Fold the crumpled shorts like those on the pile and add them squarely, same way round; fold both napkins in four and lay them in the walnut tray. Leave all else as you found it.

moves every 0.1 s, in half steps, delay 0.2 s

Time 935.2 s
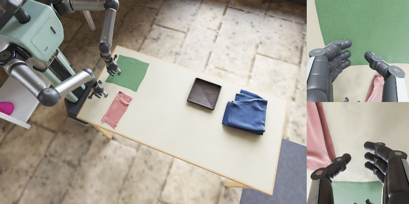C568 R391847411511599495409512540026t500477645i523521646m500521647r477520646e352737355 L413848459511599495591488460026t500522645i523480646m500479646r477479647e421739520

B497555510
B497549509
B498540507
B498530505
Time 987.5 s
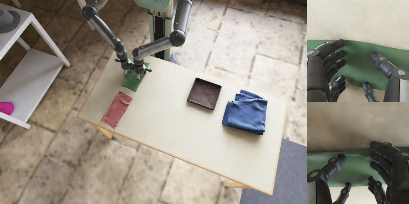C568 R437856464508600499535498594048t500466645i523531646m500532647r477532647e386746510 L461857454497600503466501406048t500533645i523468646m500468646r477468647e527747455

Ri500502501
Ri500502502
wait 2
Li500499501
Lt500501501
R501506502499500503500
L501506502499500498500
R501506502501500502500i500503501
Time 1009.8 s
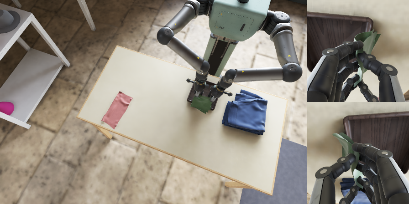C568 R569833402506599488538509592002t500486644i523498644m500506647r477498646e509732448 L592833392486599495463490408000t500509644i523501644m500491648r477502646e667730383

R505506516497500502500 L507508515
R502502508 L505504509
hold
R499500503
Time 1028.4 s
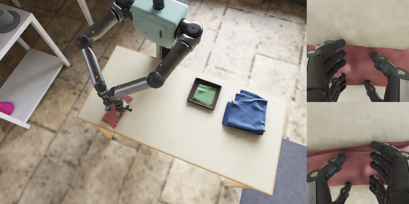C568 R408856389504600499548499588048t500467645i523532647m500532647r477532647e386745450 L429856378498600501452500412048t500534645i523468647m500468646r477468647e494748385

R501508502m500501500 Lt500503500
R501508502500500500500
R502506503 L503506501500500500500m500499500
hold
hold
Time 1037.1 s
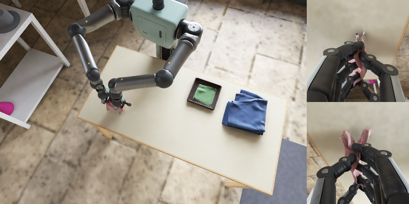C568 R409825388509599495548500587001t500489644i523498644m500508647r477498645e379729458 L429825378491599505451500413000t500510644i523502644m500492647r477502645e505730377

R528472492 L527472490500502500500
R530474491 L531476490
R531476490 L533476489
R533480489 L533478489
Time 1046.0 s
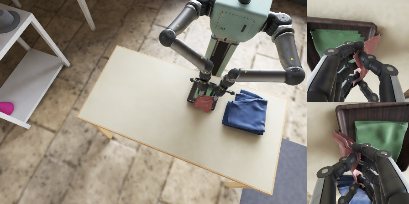C568 R575834403506599485537512592001t500489644i523498644m500508647r477497645e512732445 L596834394485599494464488407000t500510644i523502644m500492647r477502645e672733380

hold
hold
hold
hold
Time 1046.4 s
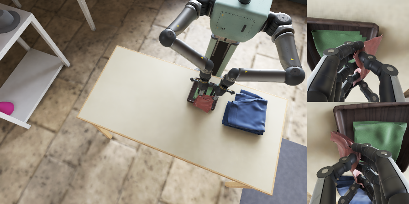C568 R576835403506599485537512592001t500489644i523498644m500508647r477497645e512732445 L597835395484599493464488408000t500510644i523502644m500492647r477502645e672734380

hold
L499498503
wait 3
R502502508498500501500 L501502506497500499500
R506506513496500500500 L505506511
R507510519 L507510519497500502500
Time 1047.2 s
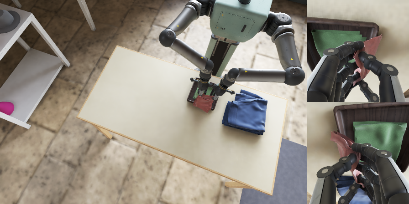C568 R576835403506599485537512592001t500489644i523498644m500508647r477497645e512732445 L597835395485599493464488408000t500510644i523502644m500492647r477502645e672734380

R506512522497500502500 L507512524497500502500
R507514524497500502500 L507512524496498500500
R509514523496500500500 L509512523496498500500
R509514525496500500500 L509514523497500502500
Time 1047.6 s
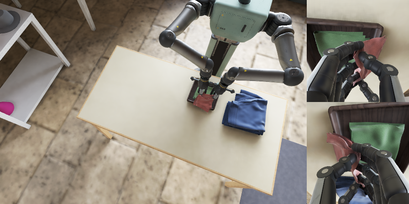C568 R577837407505598482537514592001t500489644i523498644m500508647r477497645e512734445 L598837398484598491464486408000t500510644i523502644m500492647r477502645e671735380

R509512525496500500500 L509512525497500502500
R509512525497500502500 L509512525494500501500
R507514524495502503500 L507512524
R510514524 L509514523497500502500
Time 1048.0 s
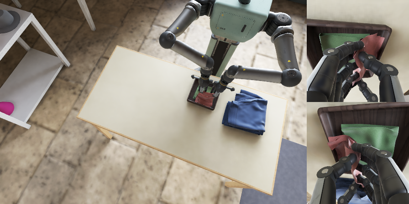C568 R579840411505598479537517591001t500489644i523498644m500508647r477497645e512737445 L600840403483598488465483408000t500510644i523502644m500492647r477502645e670738380

R509512523496500500500 L510514524497500502500
R509512523496500500500 L510512524497500502500
R509512525497500502500 L509512523496498500500
R509512525497500502500 L509512525496500500500
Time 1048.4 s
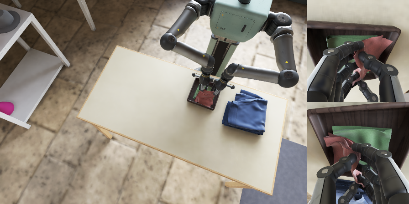C568 R580843416503597476537521590001t500489644i523498644m500508647r477497645e513740444 L601843408482597485465479409000t500510644i523502644m500492647r477502645e668741380

R510512524497500502500e513508490 L509514525497500502500
R509514523497500502500 L510512524497498502500
R509514523497500502500 L510512524497500502500e484510505
R510512524496500500500 L509512523496500500500
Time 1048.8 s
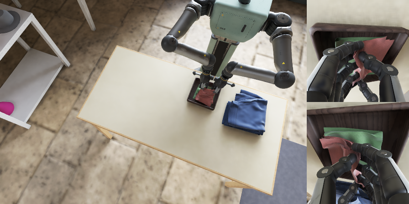C568 R582846421502596474537524590001t500489644i523498644m500508647r477497645e515742442 L603846413481597482465476409000t500510644i523502644m500492647r477502645e666744381

R509512525496500500500 L509512523496500500500
R505510520497500502500 L506510522497500502500
R507506515 L507508515
R505502509498500501500 L504502507
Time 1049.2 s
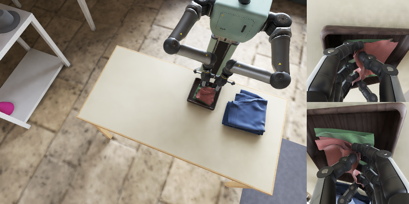C568 R584849426502596471537527589001t500489644i523498644m500508647r477497645e518746441 L605849417480596479466473410000t500510644i523502644m500492647r477502645e662747381

hold
hold
hold
R499496503500502500500 L500498504
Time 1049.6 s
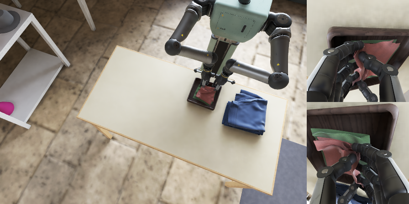C568 R585850427501595470537528589001t500489644i523498644m500508647r477497645e520747440 L606850419479595479466473410000t500510644i523502644m500492647r477502645e661748382

R499494503t500505498i500504501m500496498r500502500 L503496505t500496498i500496501m500503498r500498500
R499494503t500497500i500514502m500504499r500513501 L503496505t500504500i500486502m500495499r500488501
R500494504t500490501i500515501m500511500r500516501 L500494504t500511501i500484502m500489500r500480501
R503492505503500501500t500489501i500515501m500512500r500514500 L500492504t500512502i500484502m500489501r500482501
R503492505504500500500t500491501i500512501r500513501 L501492506502500499500t500509501i500489501
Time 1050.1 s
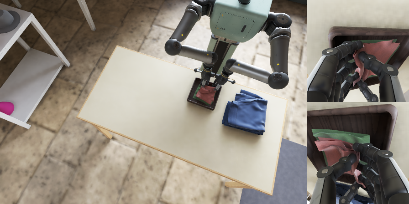C568 R585850428500595470537528589002t500489644i523502645m500509646r477501646e520746440 L606850419479595479466473410002t500510643i523497645m500491646r477498646e661748382

R501492506505500497500t500496501m500504500 L502492508503500498500i500493501m500497500
R502492508505500497500m500501500 L502492508505500497500
R504492510506500499500 L502492508505500497500r500499500
R505492509506500499500 L504490510508500498500
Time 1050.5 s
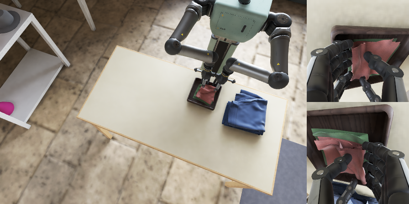C568 R585848428501596472538525589024t500479645i523518646m500520646r477517646e519745440 L606849420480596480466474410023t500521645i523482646m500480647r477481647e660747382

R505490511508500498500r500501500 L506490513510500496500
R507490515510498496500 L507492515510502496500
R506490517509498495500 L505492516508502498500
R505488516507500496500 L505488516507500496500
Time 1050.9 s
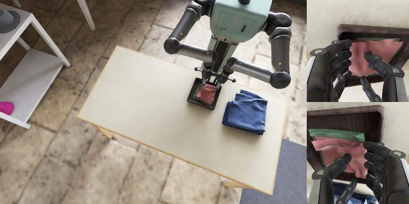C568 R586847430503597477538520590024t500478645i523520647m500520646r477519647e518744440 L607847422482597486465480408024t500522645i523480647m500480647r477480647e662746381

R506486513508500498500 L504484514509500495500
R505482511510500496500 L504480514510500496500
R504476510510500496500 L505476509508500498500
R503470505508500498500 L503472505508502498500
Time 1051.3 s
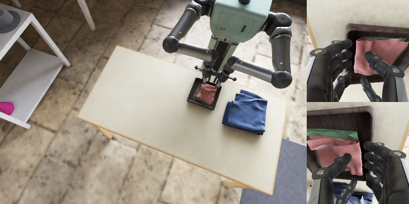C568 R587844433506598484538513592024t500478645i523520647m500520646r477520647e516743441 L608845425485599492464487408024t500522645i523480647m500480647r477480647e663744381

R502466503506500499500 L500466504508500498500
R502466503505500497500e493468504 L500464504505500497500
R501476502e495478503 L499476503
hold
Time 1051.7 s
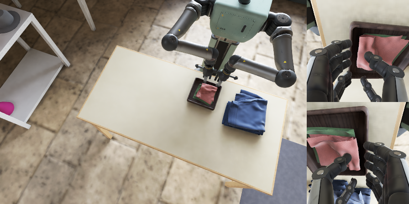C568 R588838435508599490538507592024t500478645i523520647m500520646r477520647e515738442 L609839426487599498464493407024t500522645i523480647m500480647r477480647e666740381

hold
hold
R498492501501498502500t500499500i500502500m500501500r500501500 L502492499t500502500i500498500m500498500r500498500
R496486500503498501500t500495500i500505500m500504500r500505500 L503484498502500499500t500505500i500495500m500494500r500495500
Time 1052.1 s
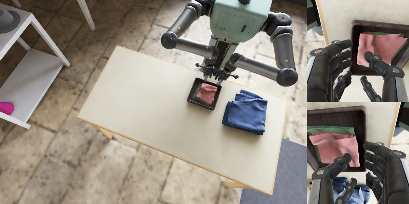C568 R588835435509599491538505592024t500478645i523520647m500520646r477520647e514735443 L609836426488599499464494407024t500522645i523480647m500480647r477480647e666737380

R490478499504500500500t500492500i500508500m500508500r500508500 L504478495503500498500t500508500i500491500m500491500r500492500
R487472498504500500500t500489500i500510500m500510500r500510500 L504472491505500497500t500511500i500489500m500489500r500489500
R486470497504498500500t500488500i500511500m500511500r500511500 L503470489505500497500t500512500i500489500m500489500r500488500
R486470499506498499500t500488500i500512500m500512500r500512500 L504470491505502497500t500512500i500489500m500489500r500488500e517472501
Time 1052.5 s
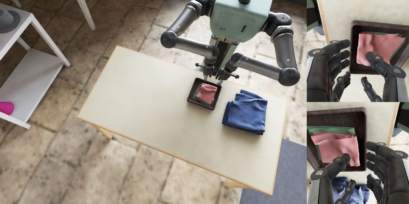C568 R586833434509599493537503593031t500475645i523524647m500524647r477524647e513733444 L609833425489599500464496407032t500526645i523476647m500475647r477476647e668735380

R486472499506500499500t500488500i500512500m500512500r500512500 L506470491505502497500t500512500i500489500m500489500r500489500
R484472501504500500500t500488500i500512500m500512500r500512500 L506470491505500497500t500513500i500488500m500488500r500489500
R483472499506500501500t500487500i500512500m500512500r500512500 L507474493503500498500t500513500i500488500m500488500r500488500
R483472499t500487500i500512500m500512500r500512500 L507474493503500498500t500513500i500488500m500488500r500488500
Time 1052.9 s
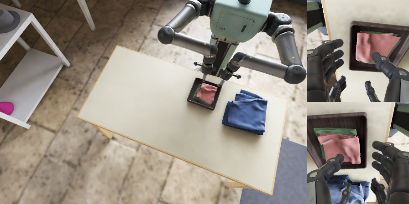C568 R583827434510599497536499593058t500462645i523538647m500537647r477538647e509728447 L610826423491599504463501407059t500539645i523462647m500462647r477462647e672730380

R482474502504500500500t500487500i500511500m500512500r500511500 L509472492503500498500t500512500i500488500m500488500r500488500
R480474503504500500500t500489500i500510500m500510500r500510500 L508472490503500498500t500510500i500491500m500491500r500491500
R480476503504500500500t500493499 L507476493502500496500
R480476503504500500500r500503499 L509476492502500496500i500497499
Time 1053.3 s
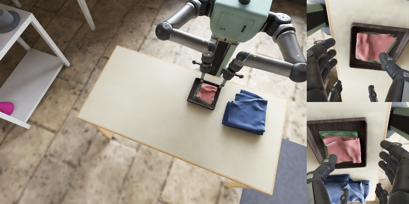C568 R579821433510600501536496593087t500448646i523552647m500552647r477552647e506724451 L612821421493599507463504407088t500553645i523448647m500448647r477448647e676726381

R478474502504500500500 L509476492503500498500e518476506
R479476504e487478520 L509476492503500498500e514470508
R480476505503500501500e491468520 L512476493502500496500e511470507
R478476506504500500500e494462520 L510476494503500498500e515472509
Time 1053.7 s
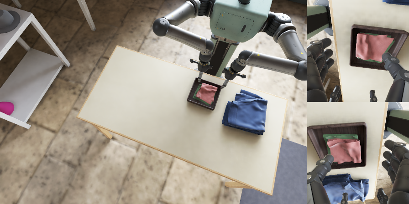C568 R574815433510599504536493593099t500442645i523558647m500558647r477558647e502721456 L613815419495599510463507407098t500559645i523442647m500443647r477443647e680721382

R477478505504500500500e490474522 L509478492503500498500
R477478505504500500500e488486522 L511480491502500496500
R475480506504500500500e489488521 L511480491502502496500
R475480506 L510480494503502498500
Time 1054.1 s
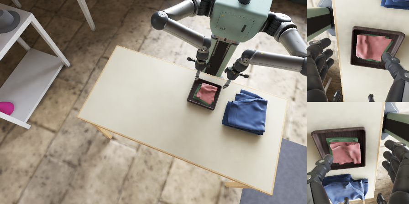C568 R569811434510599507536490593099t500441645i523558647m500558647r477558646e500714461 L616810417496599512463510408099t500559645i523442646m500443647r477443647e683715383

R476480507503500501500 L510480494503500498500
R476480507504498500500 L512480493503500498500
R475482509504498500500e495482522 L511482491503500498500e511486507
R475484509504500500500e499470522 L511484491e509480511
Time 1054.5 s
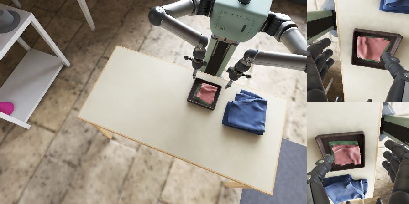C568 R564806435510599509536488592099t500441645i523558647m500558647r477558646e497712466 L618806414499599514463513408099t500559645i523442646m500443647r477443647e686713384

R481486507 L510486494501500497500e505478509
R487490506503500501500 L508490498e501482506
R491494505 L504496500502500499500e498492504
hold
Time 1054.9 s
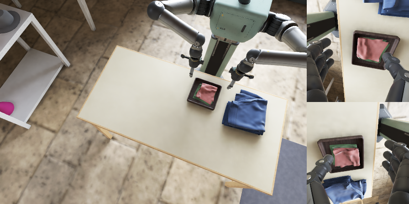C568 R559803436511599512536485592099t500441645i523558647m500558647r477558646e495707471 L620803412500599516463515408099t500559645i523442646m500443647r477443647e689709386

L501498502
hold
hold
hold
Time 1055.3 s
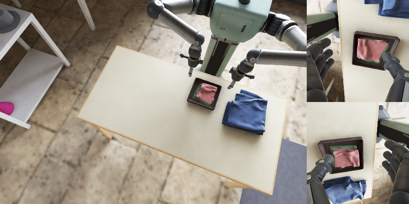C568 R557802437510599513536484592099t500441645i523558647m500558647r477558646e495707472 L620802412501599517463516408099t500559645i523442646m500443647r477443647e689708387

hold
hold
hold
hold
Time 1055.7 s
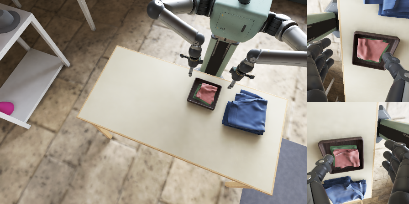C568 R557802437510599513536484592099t500441645i523558647m500558647r477558646e495707472 L621802412501599517463516408099t500559645i523442646m500443647r477443647e689708387

hold
hold
hold
hold
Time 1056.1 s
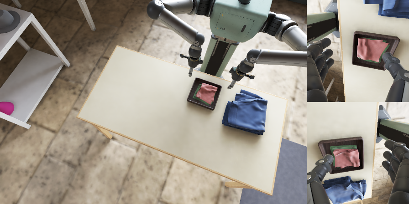C568 R557802437510599513536484592099t500441645i523558647m500558647r477558646e495707472 L621802412501599517463516408099t500559645i523442646m500443647r477443647e689708387

done
